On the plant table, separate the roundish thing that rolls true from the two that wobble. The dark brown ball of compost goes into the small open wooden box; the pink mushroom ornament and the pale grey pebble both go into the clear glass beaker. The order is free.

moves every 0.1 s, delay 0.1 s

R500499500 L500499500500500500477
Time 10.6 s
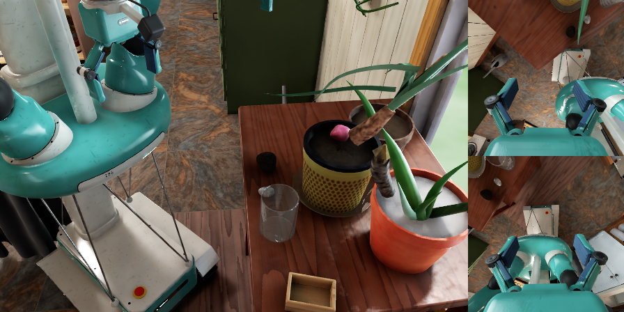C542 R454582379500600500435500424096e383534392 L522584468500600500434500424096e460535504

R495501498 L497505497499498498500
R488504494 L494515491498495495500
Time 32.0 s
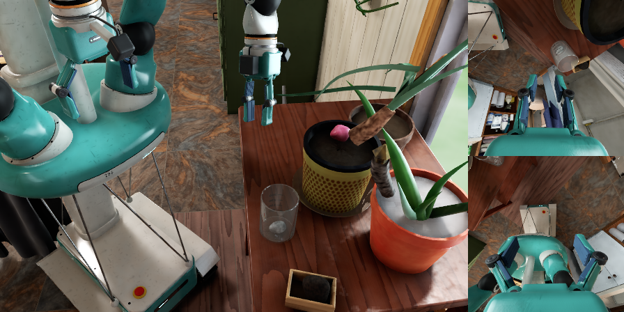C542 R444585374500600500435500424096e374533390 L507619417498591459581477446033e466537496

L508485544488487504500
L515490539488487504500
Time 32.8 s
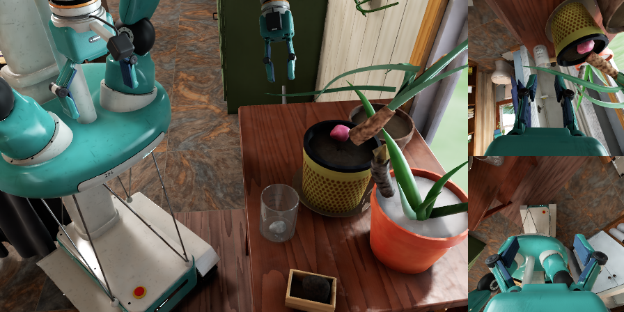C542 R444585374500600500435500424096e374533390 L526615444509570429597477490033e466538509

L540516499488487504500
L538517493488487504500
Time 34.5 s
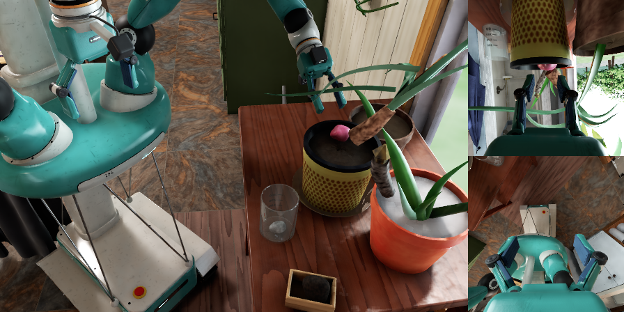C542 R444585374500600500435500424096e374533390 L551631432526550417596491526053e488553502

L505508484
L505508485
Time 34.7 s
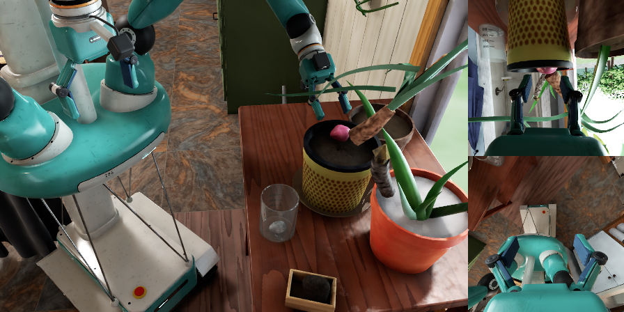C542 R444585374500600500435500424096e374533390 L552632429527550418596491526053e490555499

L504507486
L503506489
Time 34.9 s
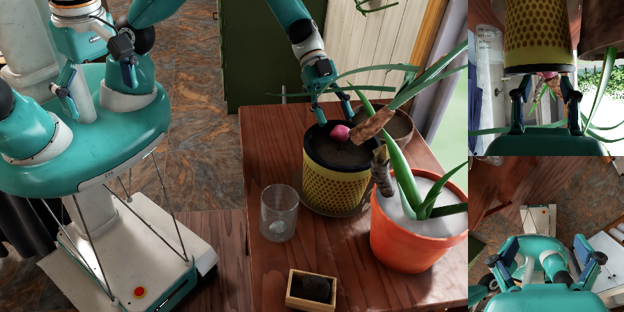C542 R444585374500600500435500424096e374533390 L553634425527550418596491526053e491556497

L503505491
hold
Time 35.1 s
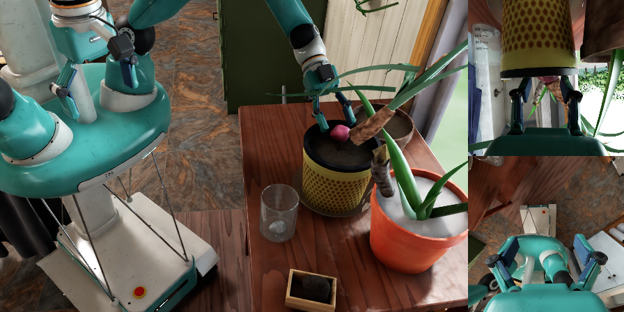C542 R444585374500600500435500424096e374533390 L554636423527550418596491526053e493558496

hold
hold
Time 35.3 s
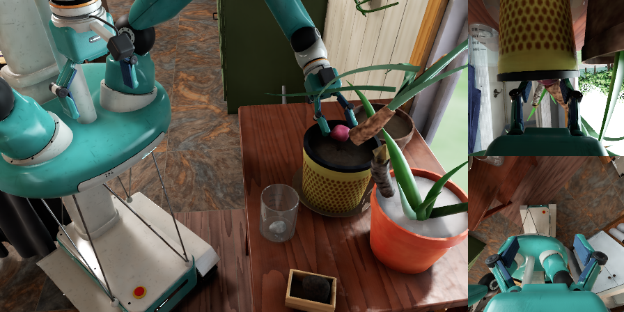C542 R444585374500600500435500424096e374533390 L554637422527550418596491526053e493558496

hold
L500499500
L500499500500500500469
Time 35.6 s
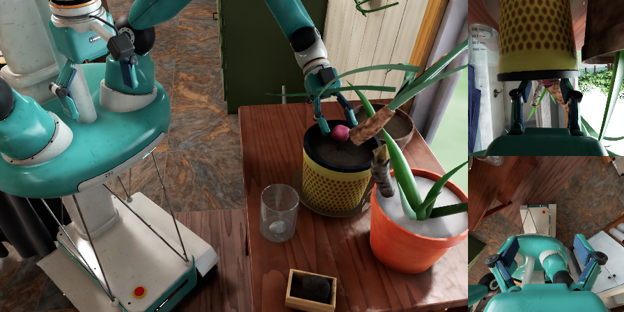C542 R444585374500600500435500424096e374533390 L554636422527550418596491526053e493558496

hold
hold
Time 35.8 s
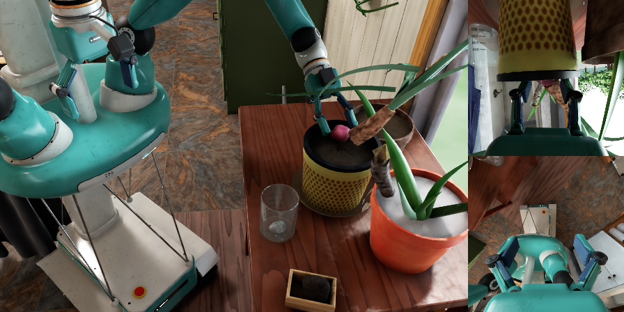C542 R444585374500600500435500424096e374533390 L554637422527550418596491526053e493558496

hold
hold
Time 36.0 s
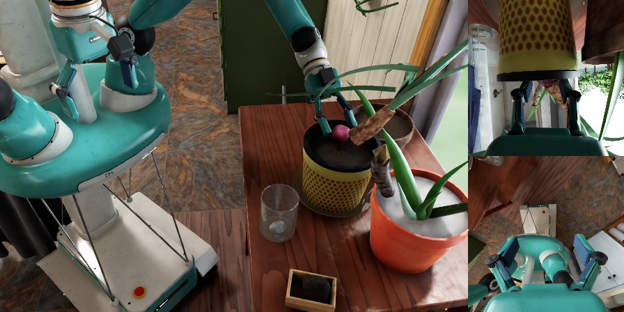C542 R444585374500600500435500424096e374533390 L554637422527550418596491526039e493558496

hold
hold
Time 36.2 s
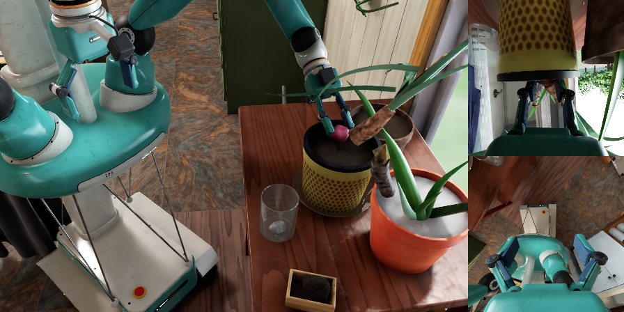C542 R444585374500600500435500424096e374533390 L554637422527550418596491526034e493558496

hold
L499494500
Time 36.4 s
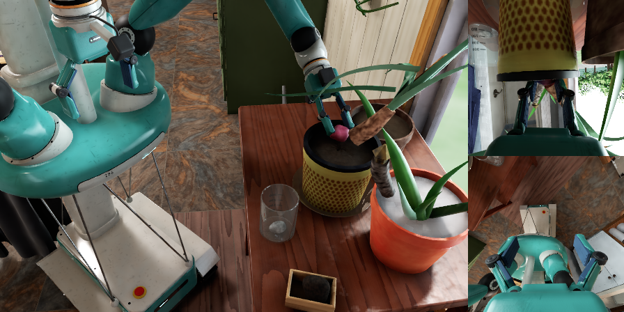C542 R444585374500600500435500424096e374533390 L554637422527550418596491526034e493558496

L499487500
L499482501499500500500
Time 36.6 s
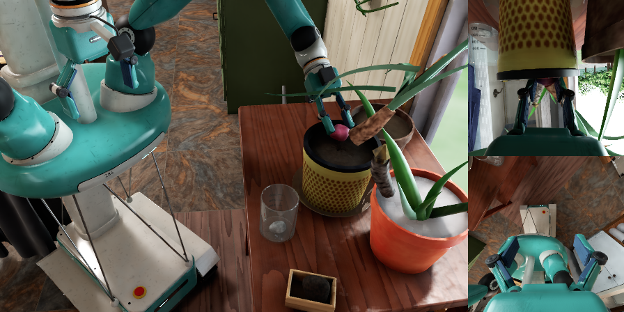C542 R444585374500600500435500424096e374533390 L554634422527550418596491526034e492557496

L500482501496500500500
L499486502491499499500
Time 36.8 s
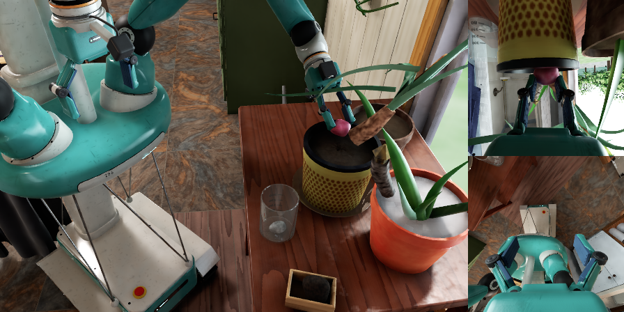C542 R444585374500600500435500424096e374533390 L554630422527547416596492527034e491555497

L498492504486498498500
L497494506482498498500
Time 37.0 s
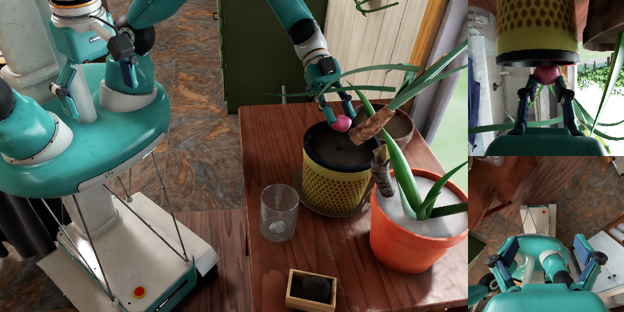C542 R444585374500600500435500424096e374533390 L554629423529540413596493529034e491556498

L497494508481498498500
L496493512481498497500
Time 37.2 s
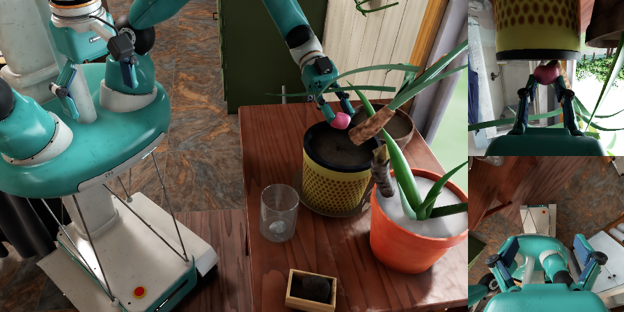C542 R444585374500600500435500424096e374533390 L553628424531527409595496531034e493558500

L493492518481498497500
L488490527486498497500
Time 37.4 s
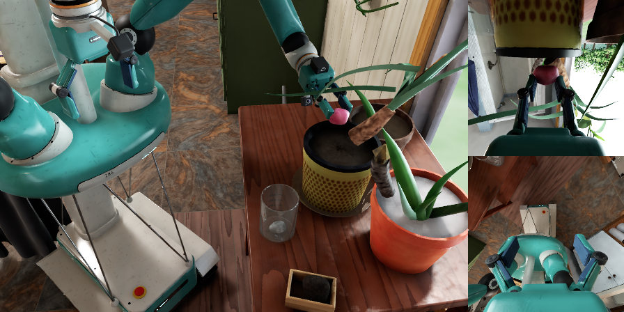C542 R444586374500600500435500424096e374533390 L551626430533511406594499533034e494561502

L480487538493499497500
L475484542502500498500
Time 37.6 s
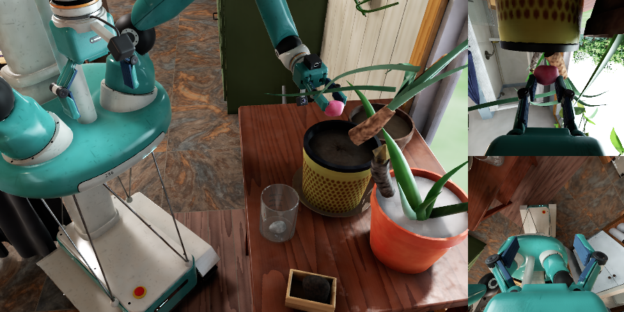C542 R445586374500600500435500424096e374533390 L548624436534507406594499534034e492559507

L473484538512501500500
L474485531518502501500
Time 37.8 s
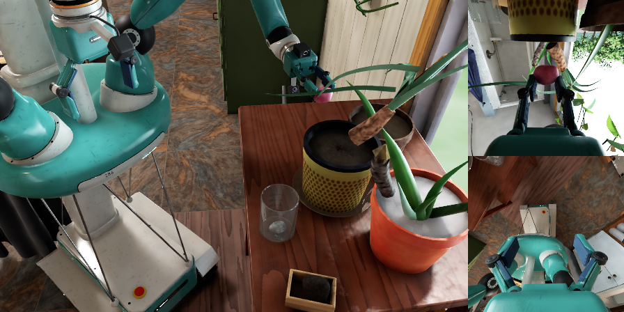C542 R444585374500600500435500424096e374533390 L543621444534514407594496534034e485553511

L476486523520503501500
L478486517520503502500
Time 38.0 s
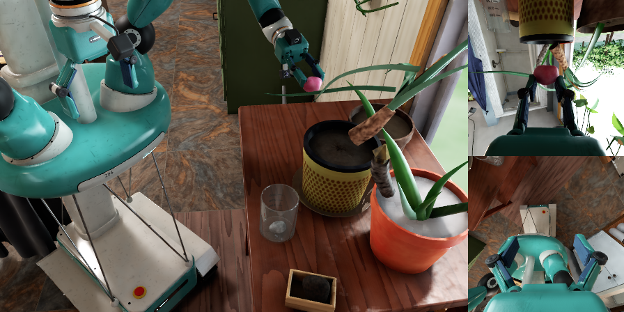C542 R444585374500600500435500424096e374533390 L538618450533527409595492532034e476546513

L479486512520502502500
L479485506520502503500
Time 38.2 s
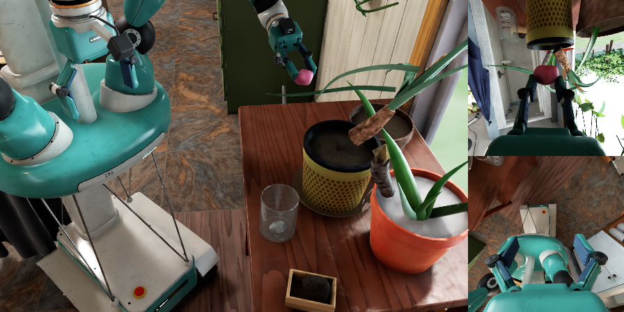C542 R444585374500600500435500424096e374533390 L533616452531540414595489529034e467540513

L479484500520503503500
L480484494520503503500
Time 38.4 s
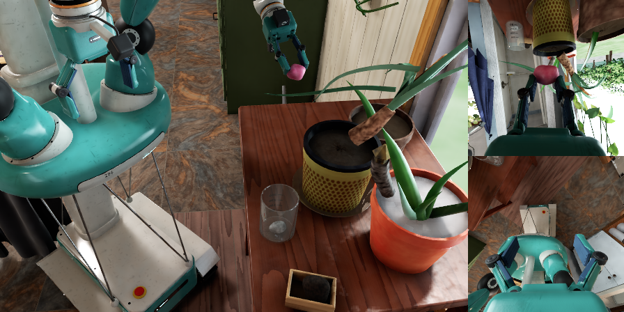C542 R444585374500600500435500424096e374533390 L528612452528553420596487525034e458536513

L481485486520503503500
L482486475519503504500
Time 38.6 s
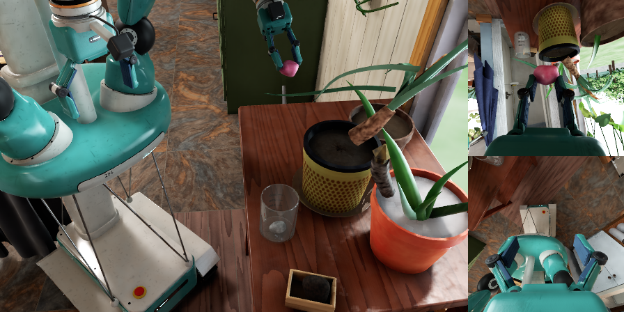C542 R444585374500600500435500424096e374533390 L524610450525565428597485521034e452534513

L483488465517503505500
L486491456516502505500
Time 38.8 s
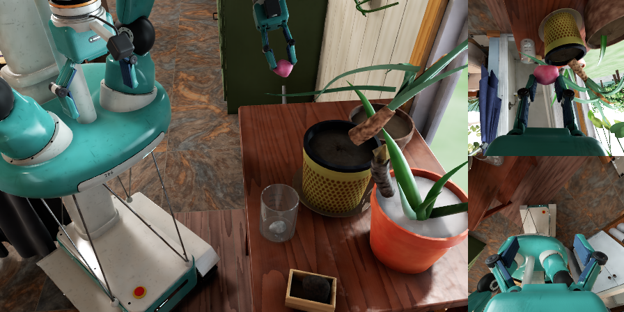C542 R444585374500600500435500424096e374533390 L521607442521574437598486516034e452533512

L489496450514502505500
L492501446513502504500
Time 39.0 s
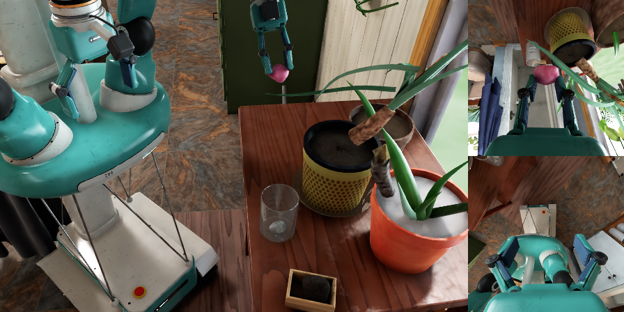C542 R444585374500600500435500424096e374533390 L518606432518582445598488513034e456534507

L495506446512502504500
L497510446511502504500
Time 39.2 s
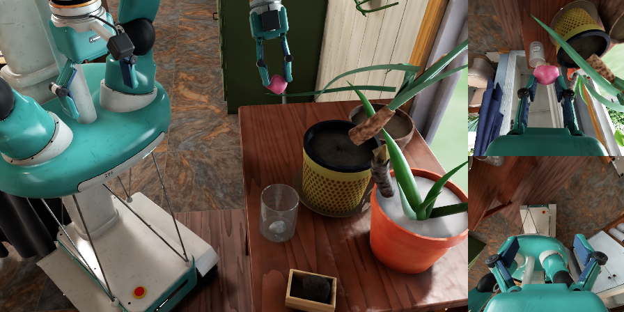C542 R444585374500600500435500424096e374533390 L517607420514587453599489511034e463535499

L499514447510502504500
L501518448510503504500
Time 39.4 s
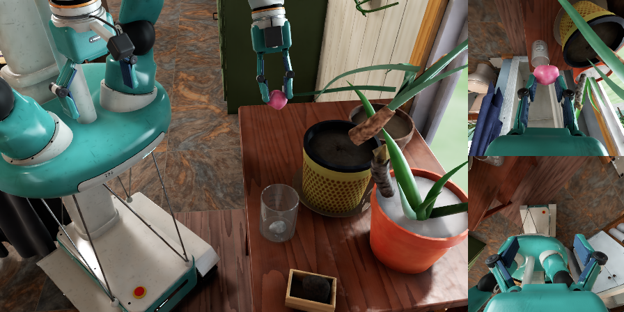C542 R444585374500600500435500424096e374533390 L517610408511591460599492508034e469538487

L502523450511503504500
L502528453512503503500
